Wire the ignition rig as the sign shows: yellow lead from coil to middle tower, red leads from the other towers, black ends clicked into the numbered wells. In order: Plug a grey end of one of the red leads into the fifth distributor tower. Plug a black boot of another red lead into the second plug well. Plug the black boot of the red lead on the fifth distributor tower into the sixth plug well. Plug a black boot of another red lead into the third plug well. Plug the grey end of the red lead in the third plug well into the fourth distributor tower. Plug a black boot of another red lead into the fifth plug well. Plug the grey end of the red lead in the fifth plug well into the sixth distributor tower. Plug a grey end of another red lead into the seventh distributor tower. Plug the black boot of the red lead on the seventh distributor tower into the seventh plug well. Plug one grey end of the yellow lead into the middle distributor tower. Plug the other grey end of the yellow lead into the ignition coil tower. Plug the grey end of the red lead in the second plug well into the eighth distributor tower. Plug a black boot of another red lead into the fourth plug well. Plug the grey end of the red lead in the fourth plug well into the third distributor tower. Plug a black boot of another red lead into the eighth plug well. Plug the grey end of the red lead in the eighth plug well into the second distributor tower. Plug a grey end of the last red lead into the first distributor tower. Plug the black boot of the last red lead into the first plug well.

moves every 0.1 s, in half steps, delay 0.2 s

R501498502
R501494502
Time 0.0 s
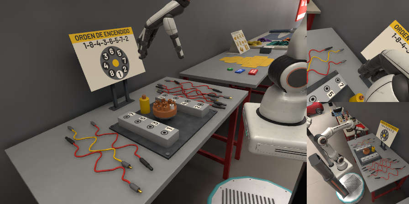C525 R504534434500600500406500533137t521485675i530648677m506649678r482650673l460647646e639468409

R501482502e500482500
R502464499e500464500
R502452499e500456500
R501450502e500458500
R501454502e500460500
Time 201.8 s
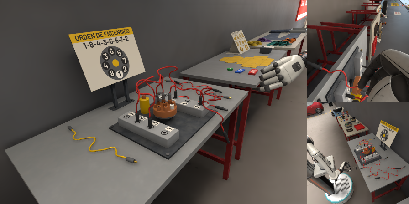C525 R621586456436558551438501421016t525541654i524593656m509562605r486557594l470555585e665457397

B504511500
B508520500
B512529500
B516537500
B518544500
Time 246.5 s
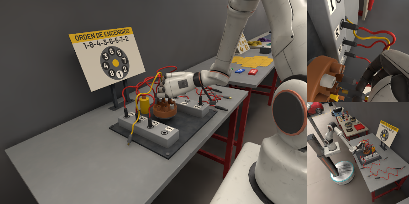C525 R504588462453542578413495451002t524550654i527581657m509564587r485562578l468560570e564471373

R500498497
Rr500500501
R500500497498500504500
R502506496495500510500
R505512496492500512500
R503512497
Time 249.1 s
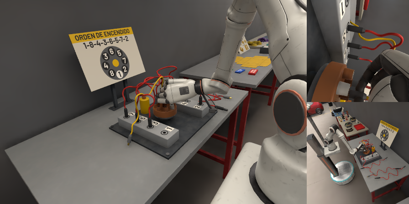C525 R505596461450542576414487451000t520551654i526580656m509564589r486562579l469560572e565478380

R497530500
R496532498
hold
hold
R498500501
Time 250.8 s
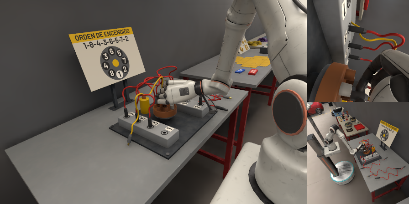C525 R505596461451542576414487451004t517548654i526582657m509564589r486562579l469560572e565478380

R505496490t505490500i498513499m500498510r500497508l501497507
R510494484t505494501i498509500m500497511r500498506l501498505
R513492478t504499500i499502500m500500509r500498509l501498508
R516488473m500500506r500498507l501499506
R518488469i500499500m500501504r500498506l501499506
R510492478r500500503l501500502
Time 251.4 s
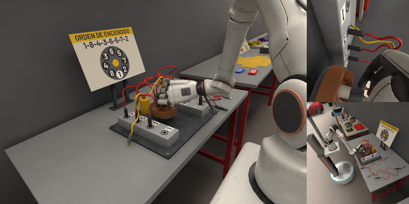C525 R507595457451542576414487451016t523540654i524594656m509562602r486558589l469556580e567476378

Rl501500501
R500500500m500500501r500500501
Ri500499500
hold
hold
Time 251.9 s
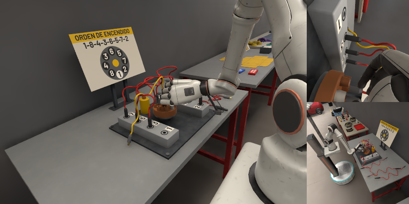C525 R509594454451542576414487451015t524541654i524593656m509562605r486557594l470556584e568474376

hold
R502498499
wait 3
R514480480
R532456460
R546428456503502503500
R553410460505502506500
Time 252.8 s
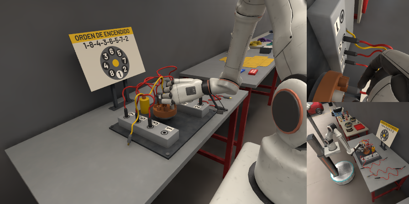C525 R513590450451542576414487451015t524541654i524593656m509562605r486557594l470556584e570470372

R549398469509506511500
R537392476510512515500
R514388486510520518500
R488388495511524522500
R451400504511524525500
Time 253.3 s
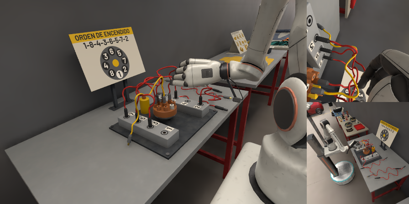C525 R523558443456530585410479461015t524541654i524593656m509562605r486557594l470556584e572456349

R421416512511526525500
R401434516508526525500
R395450515507524523500
R393464512502522521500
R390474509497522518500
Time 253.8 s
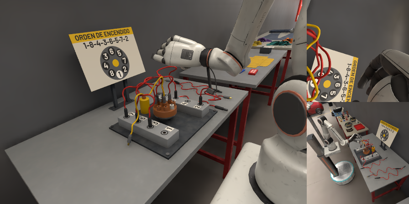C525 R503540447472518594409463480015t524541654i524593656m509562605r486557594l470556584e563451336

R388486501492520512500
R384496490488518508500
R389512471483518504500
R399532449476516499500
R423552431472516495500
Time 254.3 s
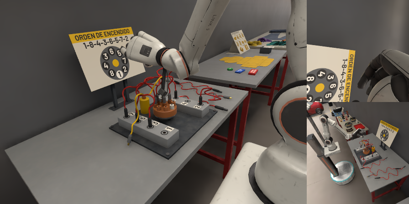C525 R474538447490526596412453503015t524541654i524593656m509562605r486557594l470556584e551452333

R450564419470514489500
R472572411466514484500
R486572409465514483500
R495572410465514480500
R503572414466514479500
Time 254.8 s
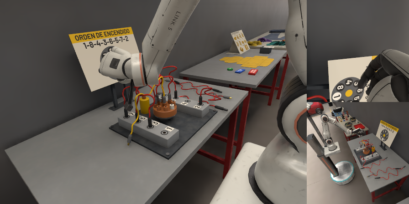C525 R462557425509553584410468530015t524541654i524593656m509562605r486557594l470556584e546452326

R509572414469514482500
R513574413473516484500
R515568422480516486500
R515556437487512490500
R514544451490510495500
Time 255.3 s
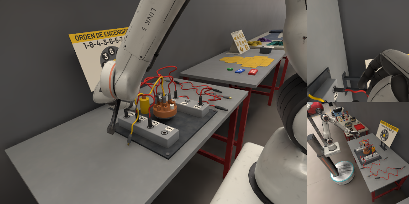C525 R466580399531569565413494548015t524541654i524593656m509562605r486557594l470556584e540453323

R511530467493508498500
R506516482
R503504495
hold
hold
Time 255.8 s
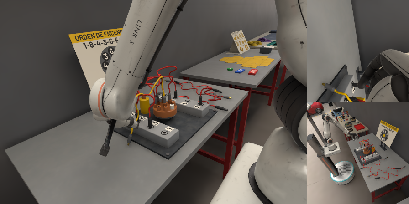C525 R468586392535571561415497552015t524541654i524593656m509562605r486557594l470556584e535454322

hold
hold
R503498503
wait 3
B505499500
B518497500
